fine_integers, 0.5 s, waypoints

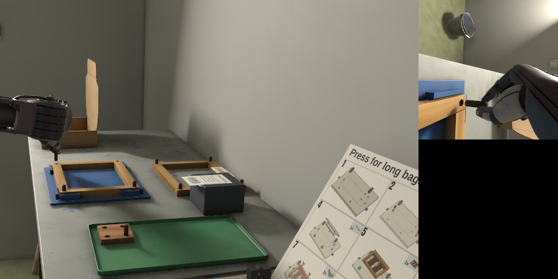R 359 326 71, 38 46 -81, -74 68 4, 0, tips 13 30 105, 14 49 106, 5 37 56, -8 35 50, -18 34 45. Base. Camera 456 -1288 474, 23 95 -22, 97 -22 5
35900,32602,7088,-10129,23391,3780,0,1316,3040,10451,1369,4909,10562,544,3675,5614,-802,3520,5008,-1767,3416,4521,0,0,0

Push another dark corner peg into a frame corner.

35937,32772,5952,-10261,23329,3490,0,1387,3542,10319,1428,4415,10427,543,3676,5627,-811,3532,4960,-1738,3417,4472,-2,-5,2
